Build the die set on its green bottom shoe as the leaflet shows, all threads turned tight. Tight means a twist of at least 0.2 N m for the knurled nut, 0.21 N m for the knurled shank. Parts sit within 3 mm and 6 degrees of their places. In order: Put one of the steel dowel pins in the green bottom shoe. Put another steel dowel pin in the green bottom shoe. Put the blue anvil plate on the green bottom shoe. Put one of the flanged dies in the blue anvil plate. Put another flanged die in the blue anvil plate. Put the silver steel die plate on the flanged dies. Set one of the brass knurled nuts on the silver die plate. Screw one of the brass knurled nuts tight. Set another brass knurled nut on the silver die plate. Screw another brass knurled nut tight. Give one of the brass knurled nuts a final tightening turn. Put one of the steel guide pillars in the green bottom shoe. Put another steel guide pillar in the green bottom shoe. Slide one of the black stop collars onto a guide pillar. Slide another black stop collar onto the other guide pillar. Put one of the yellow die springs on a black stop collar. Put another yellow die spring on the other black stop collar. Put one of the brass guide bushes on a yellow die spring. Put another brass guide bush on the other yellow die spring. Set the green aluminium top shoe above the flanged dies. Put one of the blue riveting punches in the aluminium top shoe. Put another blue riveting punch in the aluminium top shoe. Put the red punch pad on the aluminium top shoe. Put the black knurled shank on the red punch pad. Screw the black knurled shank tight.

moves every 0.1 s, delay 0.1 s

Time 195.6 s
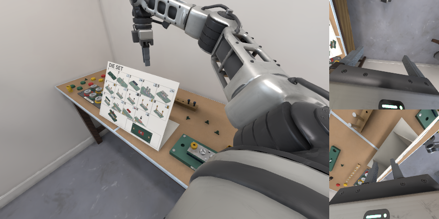C540 R479549385500600500528500404035e534514342 L393534266500600500431500428110e398490195 E454540

B545502541
B532501530
R502498499 B516501515
R504498499 L503499500
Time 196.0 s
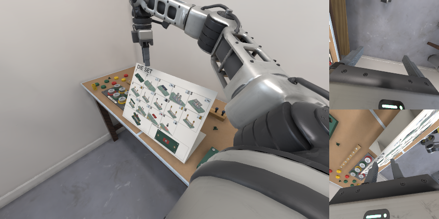C540 R480549385500600499528499404035e534514342 L393534266501600500430500428110e398490194 E454540

hold
hold
hold
hold
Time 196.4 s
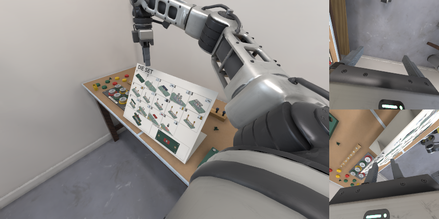C539 R480549385500600500528500404035e534514343 L394534266500600500431500428110e398490195 E454540

R500500500
hold
hold
R504499501500494500500
R510498502500486500500
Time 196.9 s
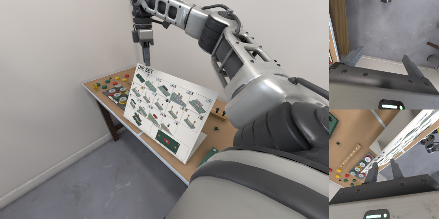C539 R480549385500600500529500404035e534514343 L394534266500600500431500428110e398490195 E454540

R522497505500477500500
R532498507500470500500
R541501508500466500500
R546505509500464500500
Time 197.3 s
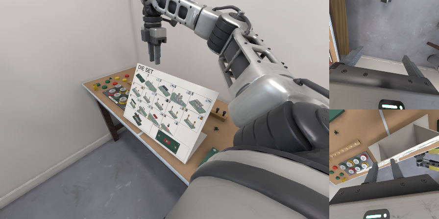C539 R490548388500600500562500421035e541515343 L394534266500600500431500428110e398490195 E454540

R548511510500463500500
R548516511500463500500
R549521511500463500500
R550525510500463500500
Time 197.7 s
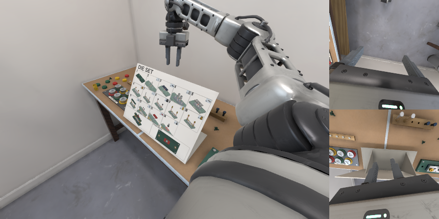C539 R511553392500600500594500465035e555519341 L394534266500600500431500428110e398490195 E454540

R549530510500463499500
R549533511500463499500
R547537511500463500500
R546540510500463500500
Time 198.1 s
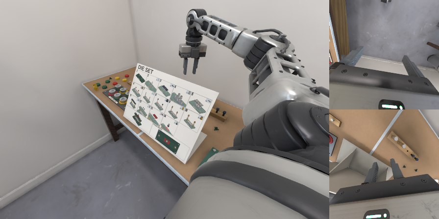C539 R532566397500600500598500519035e568526337 L394534266500600500431500428110e398490195 E454540

R541541508500465500500
R534537507500468500500
R523526505500475500500
R512515503500483500500
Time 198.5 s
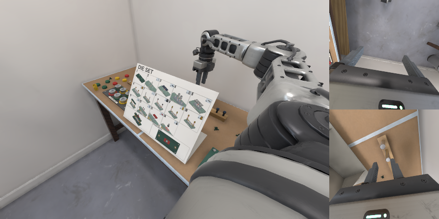C539 R549583400500600499578500563035e576530334 L394534266500600500431500428110e398490195 E454540

R505506501500492500500
hold
R500500500
hold
R500501500
R500509500501500500500
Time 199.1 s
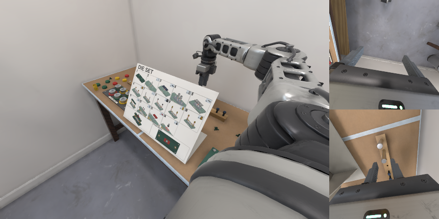C539 R551586400500600499570500571035e576531333 L394534266500600500431500428110e398490195 E454540

R499518500
R500527499500499500500
R499532500
R500529500
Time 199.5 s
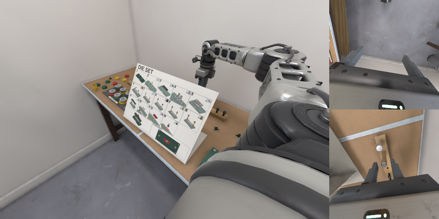C539 R551593400500600500570500571035e577532333 L394534266500600500431500428110e398490195 E454540

R500522500
R501514500
R500507500
R499503500
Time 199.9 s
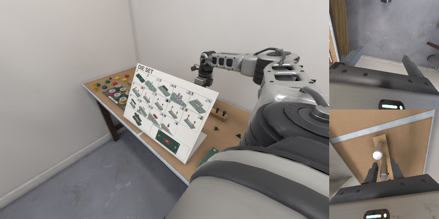C539 R551603400500600500570500572035e575534334 L394534266500600500431500428110e398490195 E454540

hold
R500500500
R500500500500500500465
hold
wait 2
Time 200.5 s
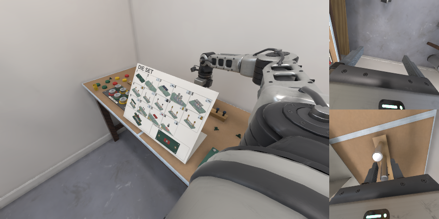C539 R551604400500600500570500572035e575534334 L394534266500600500431500428110e398490195 E454540

hold
hold
hold
hold
R500489500
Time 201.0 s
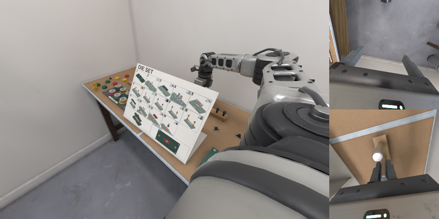C539 R551604400500600500570500572015e575534334 L394534266500600500431500428110e398490195 E454540

R500479499
R495472494
R488470488
R478471478
